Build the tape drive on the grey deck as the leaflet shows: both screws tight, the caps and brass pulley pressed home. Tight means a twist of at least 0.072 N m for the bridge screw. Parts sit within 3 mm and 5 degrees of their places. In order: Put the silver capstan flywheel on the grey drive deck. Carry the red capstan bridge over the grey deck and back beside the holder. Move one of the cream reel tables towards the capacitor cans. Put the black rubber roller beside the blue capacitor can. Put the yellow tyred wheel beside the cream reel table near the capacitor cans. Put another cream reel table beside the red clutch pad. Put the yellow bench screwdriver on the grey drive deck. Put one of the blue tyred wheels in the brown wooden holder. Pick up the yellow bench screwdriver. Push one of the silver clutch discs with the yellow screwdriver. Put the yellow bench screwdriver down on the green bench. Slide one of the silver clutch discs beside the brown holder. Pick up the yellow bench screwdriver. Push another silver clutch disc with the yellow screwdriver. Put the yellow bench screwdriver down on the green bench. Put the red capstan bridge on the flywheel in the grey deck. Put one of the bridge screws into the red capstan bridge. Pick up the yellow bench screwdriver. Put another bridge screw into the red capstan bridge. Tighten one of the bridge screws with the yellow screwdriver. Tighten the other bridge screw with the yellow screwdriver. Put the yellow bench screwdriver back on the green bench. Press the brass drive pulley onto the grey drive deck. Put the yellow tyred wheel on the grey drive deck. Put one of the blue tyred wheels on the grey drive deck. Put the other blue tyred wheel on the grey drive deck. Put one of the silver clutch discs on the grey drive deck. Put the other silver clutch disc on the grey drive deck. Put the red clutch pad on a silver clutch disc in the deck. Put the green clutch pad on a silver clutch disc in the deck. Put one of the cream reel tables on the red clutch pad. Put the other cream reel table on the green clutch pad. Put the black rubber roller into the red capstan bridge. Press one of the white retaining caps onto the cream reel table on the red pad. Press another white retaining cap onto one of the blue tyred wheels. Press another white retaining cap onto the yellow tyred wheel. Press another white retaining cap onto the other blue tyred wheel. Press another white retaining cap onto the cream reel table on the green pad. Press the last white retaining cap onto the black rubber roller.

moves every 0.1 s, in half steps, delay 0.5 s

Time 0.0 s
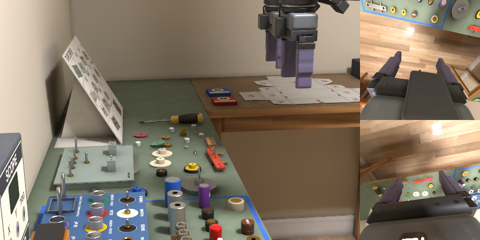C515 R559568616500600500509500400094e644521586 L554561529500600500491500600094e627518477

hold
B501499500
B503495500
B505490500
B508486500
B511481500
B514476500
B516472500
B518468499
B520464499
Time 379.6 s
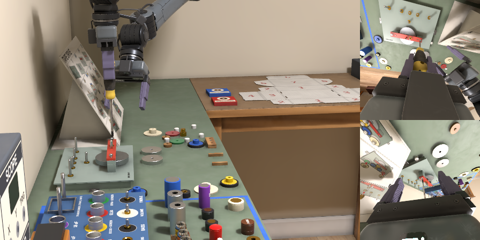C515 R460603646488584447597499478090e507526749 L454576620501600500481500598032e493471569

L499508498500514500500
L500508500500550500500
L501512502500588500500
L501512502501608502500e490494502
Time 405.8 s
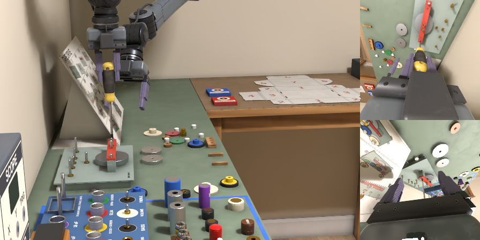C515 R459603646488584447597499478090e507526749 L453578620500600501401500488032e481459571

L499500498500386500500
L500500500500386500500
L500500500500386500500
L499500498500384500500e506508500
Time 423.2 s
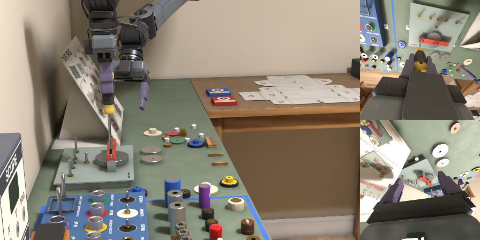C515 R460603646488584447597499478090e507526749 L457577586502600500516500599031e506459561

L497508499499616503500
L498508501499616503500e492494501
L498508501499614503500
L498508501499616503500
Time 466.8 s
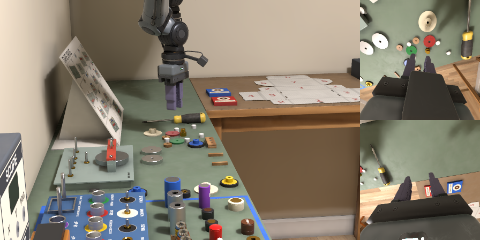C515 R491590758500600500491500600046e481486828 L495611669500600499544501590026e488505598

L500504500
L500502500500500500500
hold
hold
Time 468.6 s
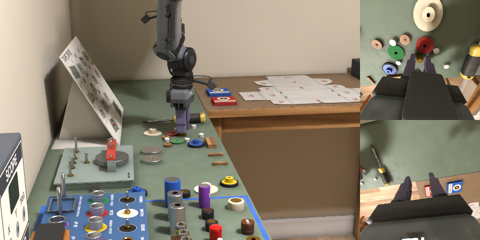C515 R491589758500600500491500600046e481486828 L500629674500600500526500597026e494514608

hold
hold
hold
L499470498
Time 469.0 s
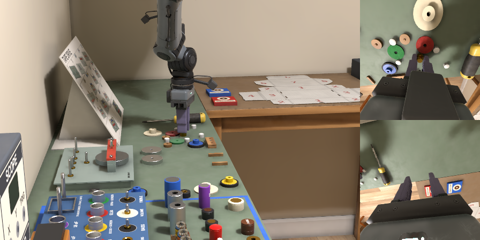C515 R491589758500600500491500600046e481486828 L500629674500600500526500597014e494514608

L496438495
L478426476e493470453
L461430459e488460447
L443452440e488458447
L433480429e488458451
L429492424e488458457
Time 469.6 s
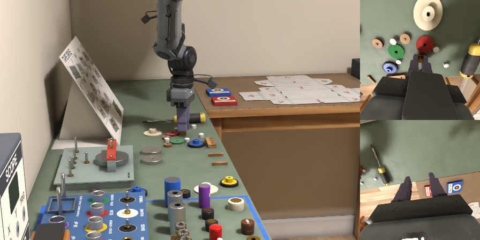C515 R491589758500600500491500600046e481486828 L500626674500600500526500597013e494513607

L428496422
L428498422
L428496422
L428496422
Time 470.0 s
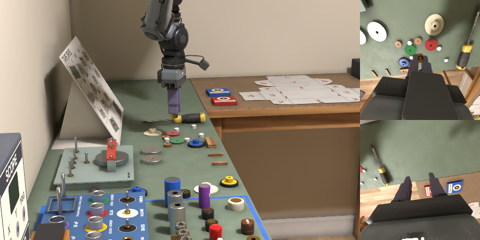C515 R491589758500600500491500600046e481486828 L492612665500600500526500597013e492506596

L429496424e488468479
L429496424
L427496425
L429496424
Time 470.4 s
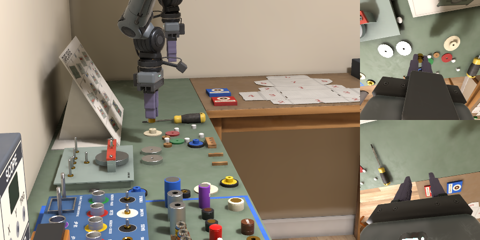C515 R491589758500600500491500600046e481486828 L476611649500600500526500597013e490497587

L429496424
L429496424
L429496426e475486507
L436500432e473488512
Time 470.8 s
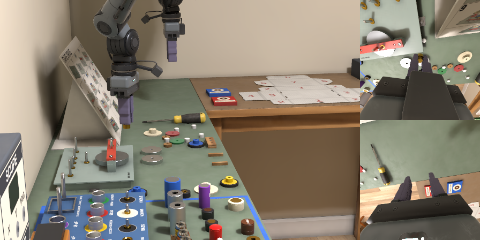C515 R491589758500600500491500600046e481486828 L460610631500600500526500597013e488490582

L444508442
L464526460
L479538478
L493534492
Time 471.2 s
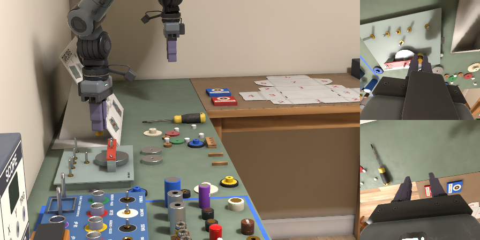C515 R491589758500600500491500600046e481486828 L444609614500600500526500597013e485487581

L497522497
L499512498
hold
hold
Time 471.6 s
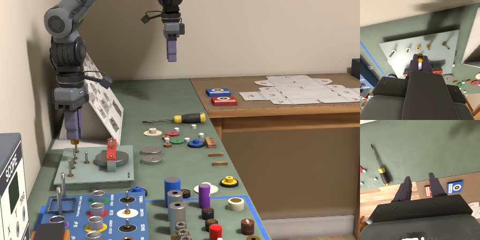C515 R491589758500600500491500600046e481486828 L432612602500600500526500597013e479487586

hold
hold
L500500500
L503502501
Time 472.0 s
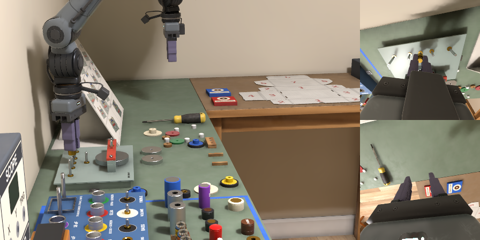C515 R491589758500600500491500600046e481486828 L431617601500600500526500597013e478491591

L503504501
L501508502
L500510500
L500512500
L500512500
L500512500
L500510500
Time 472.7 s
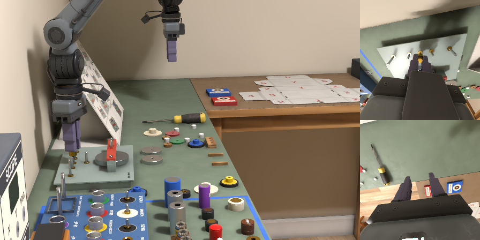C515 R491589758500600500491500600046e481486828 L431618601500600500526500597013e478491591

L500510500
L500510500
hold
hold
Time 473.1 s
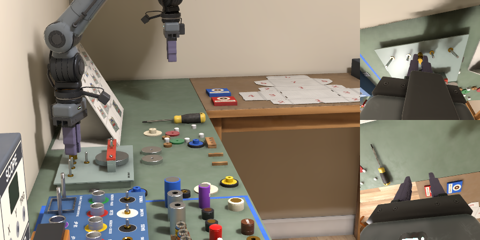C515 R491589758500600500491500600046e481486828 L431620601500600500526500597013e477493593

L502508499
L502510499
L500514500
L499516498
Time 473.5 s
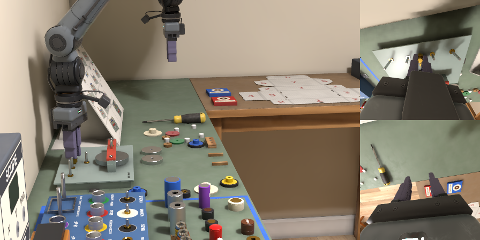C515 R491589758500600500491500600046e481486828 L431622601500600500526500597013e477494595

hold
hold
hold
L502506499
L502500499
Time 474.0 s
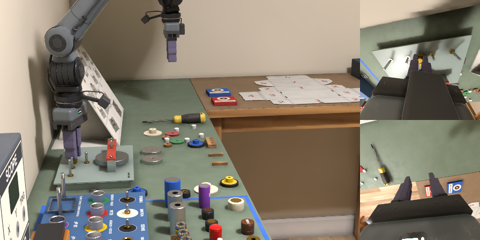C515 R491590758500600500491500600046e481486828 L431623601501600500526499597013e477495596

L499498498
L499496498
hold
hold
L499498498500500500510
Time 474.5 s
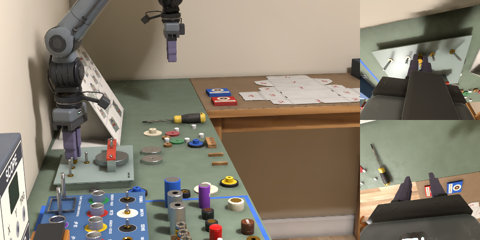C515 R491590758500600500491500600046e481486828 L431623601500600500526500597013e477495595

L499498498500500500509
hold
L501494497
L502468499
L508442499
L533432490
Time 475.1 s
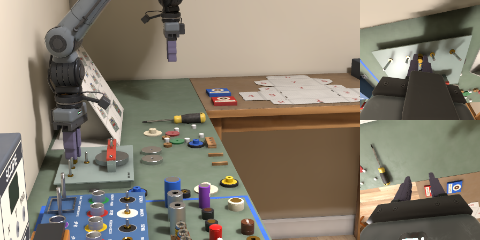C515 R491589758500600500491500600046e481486828 L431623601500600500526500597013e477495595

L562440483500500500508e548444422
L586468478
L598498476
L606512475
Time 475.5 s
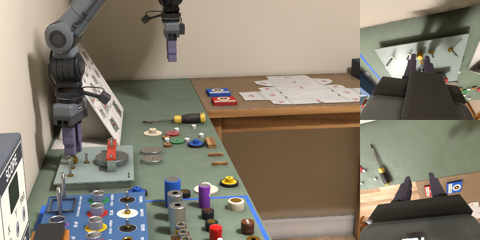C515 R491589758500600500491500600046e481486828 L431618601500600500526500597022e478492592

L606512475
L603512474
L603512474
L603512472
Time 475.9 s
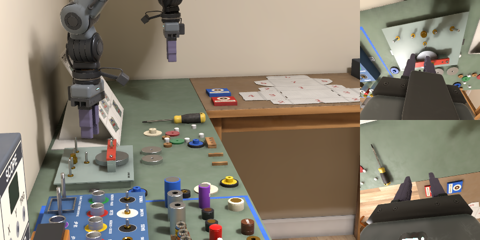C515 R491589758500600500491500600046e481486828 L449608596500600500526500597030e492481574

L601512473e542480482
L603514474
L602512475
L604512476
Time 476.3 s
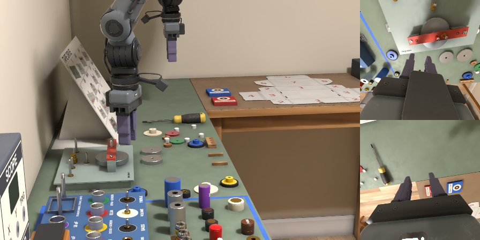C515 R491589758500600500491500600046e481486828 L472611590500600500526500597030e505477567

L603512472
L601512473
L595512475
L582510480
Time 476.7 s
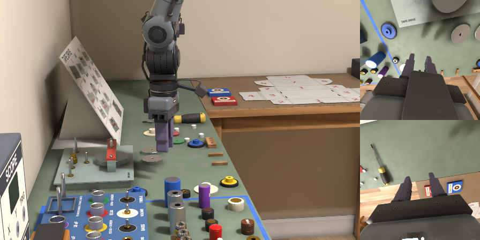C515 R491589758500600500491500600046e481486828 L495613584500600500526500597030e515473563

L563508485
L537512490
L516514496
L504510499
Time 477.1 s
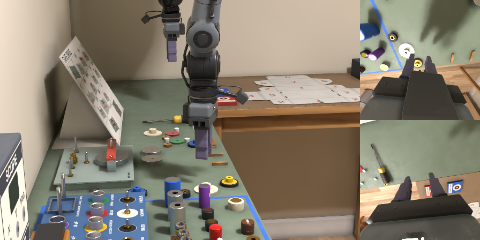C515 R491589758500600500491500600046e481486828 L515616579500600500526500597030e521472562

L502504499
hold
hold
hold
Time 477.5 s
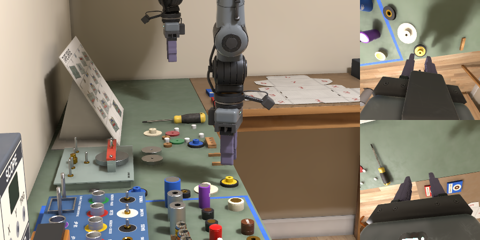C515 R491589758500600500491500600046e481486828 L527619575500600500526500597030e525474562

L500522500e486522509
L503542501
L501544504
L504534499
L501522497
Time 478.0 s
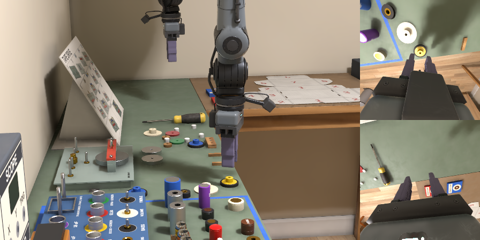C515 R491589758500600500491500600046e481486828 L527619575500600500526500597030e525474563

L498514501
hold
L500502500
L501500497500500500470
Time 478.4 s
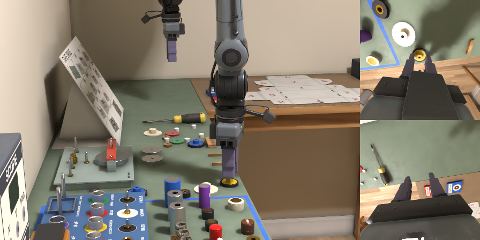C515 R491589758500600500491500600046e481486828 L527628575500600500526500597030e522483567

L500500500
hold
hold
hold
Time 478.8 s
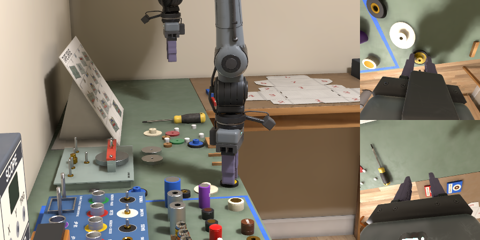C515 R491589758500600500491500600046e481486828 L527630576500600500526500597030e522485568

hold
hold
hold
L500470500
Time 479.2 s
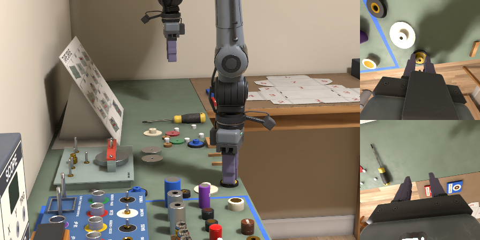C515 R491589758500600500491500600046e481486828 L527630575500600500526500597017e522485568

L498440501
L485420499
L469416508
L444430517
L424452524
L408476528
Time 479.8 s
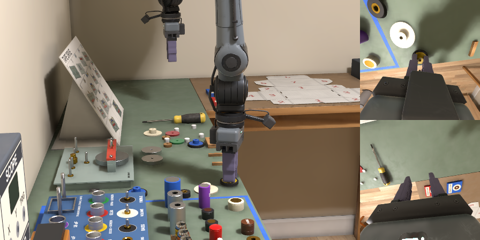C515 R491589758500600500491500600046e481486828 L527625576500600500526500597017e523478564

L402492528
L402498528
L402500528e455524511
L401502527e447526513
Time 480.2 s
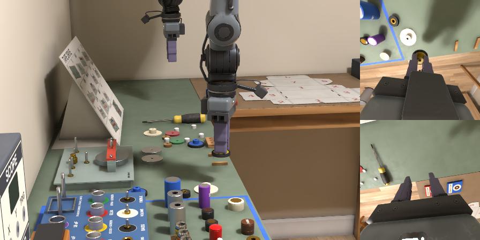C515 R491590758500600500491500600046e481486828 L520610577500600500526500597017e525466560

L401502527
L404500528
L402500528
L402500528
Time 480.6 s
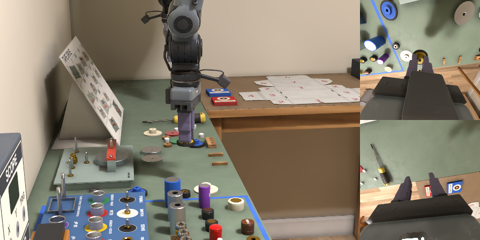C515 R491589758500600500491500600046e481486828 L497607584500600500526500597017e517469561

L404500528
L404500528
L404502530e434522540
L416506525
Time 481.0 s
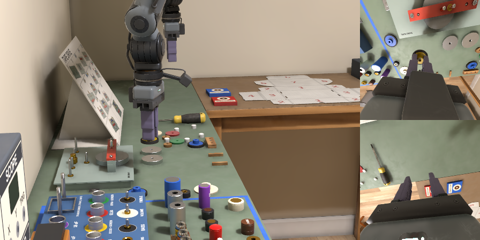C515 R491589758500600500491500600046e481486828 L475607591500600500526500597017e506475565

L429512520
L454528513
L475538507
L491534504
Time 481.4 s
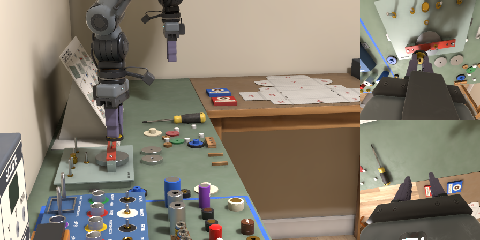C515 R491589758500600500491500600046e481486828 L456607596500600500526500597017e497480571

L498522501
L501510497
L502504499
L500500500
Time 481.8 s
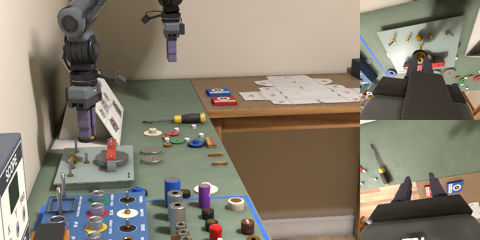C515 R491589758500600500491500600046e481486828 L439612601500600500526500597017e484487582

hold
hold
hold
L500502500
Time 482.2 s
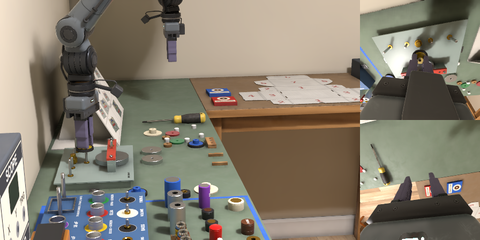C515 R491589758500600500491500600046e481486828 L439616601500600500526500597017e484489584

hold
L501504502
L500508500
L500512500
L502512499
L500512500
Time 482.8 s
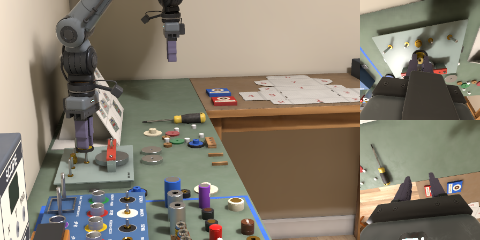C515 R491589758500600500491500600046e481486828 L439616602500600500526500597017e484489584

L498514501
L498512501
L498510501
L498510501
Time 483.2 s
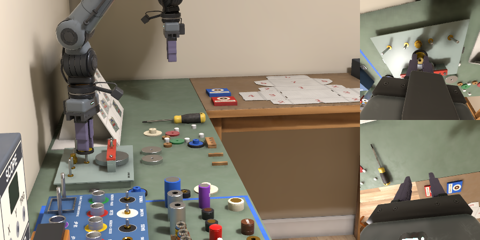C515 R491589758500600500491500600046e481486828 L439617602500600500526500597017e483490585

L498510501
L498510501
L497512499
L497510499
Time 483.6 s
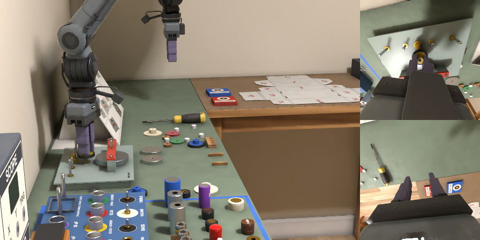C515 R491589758500600500491500600046e481486828 L439620602500600500526500597017e483492587

L498506501
hold
hold
L498500501
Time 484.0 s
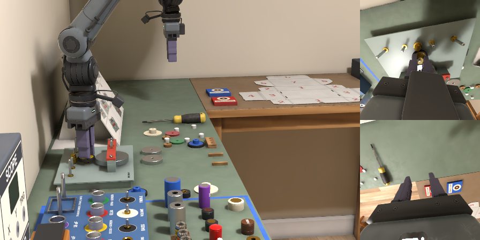C515 R491589758500600500491500600046e481486828 L439623602500600500526500597017e483494589

hold
hold
hold
hold
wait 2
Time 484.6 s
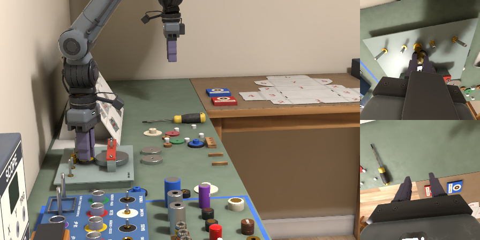C515 R491589758500600500491500600046e481486828 L439624602500600500526500597017e483494589

hold
L500500500500500500510
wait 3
L500500500
L501480497
L504452494500500500503
L520446469
L545458444
L564480427
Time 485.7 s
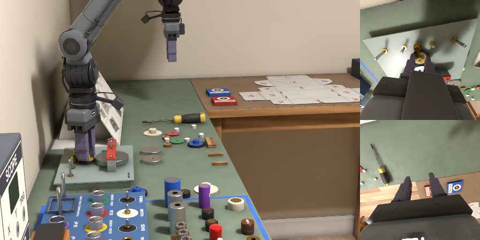C515 R491589758500600500491500600046e481486828 L439623602500600500526500597027e483494590

L570496420
L570504420
L570506420e542476469
L568504421
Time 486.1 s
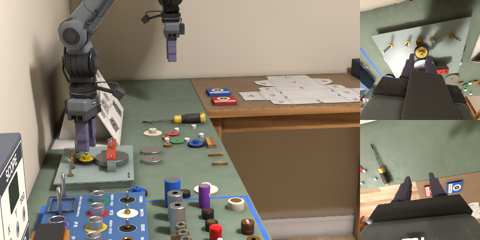C515 R491589758500600500491500600046e481486828 L442614597500600500526500597030e489486579

L565504422
L556512434
L541520450
L524522472
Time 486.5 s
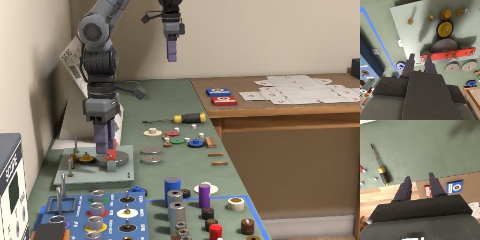C515 R491589758500600500491500600046e481486828 L456613582500600500526500597030e498482572

L511520489
L502514499
L498508501
hold
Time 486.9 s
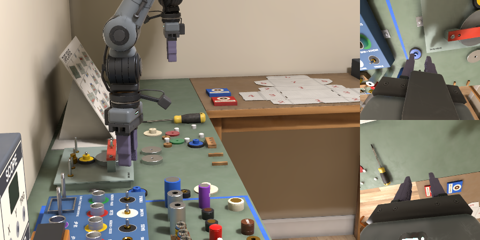C515 R491589758500600500491500600046e481486828 L470615565500600500526500597030e505479567

L500500500
hold
hold
hold
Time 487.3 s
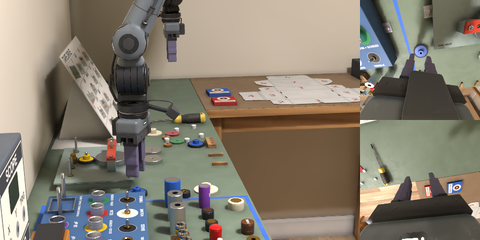C515 R491589758500600500491500600046e481486828 L473619561500600500526500597030e506482569

L501522504
L504542505
L503544507
L501532502
L499522498
L500514500
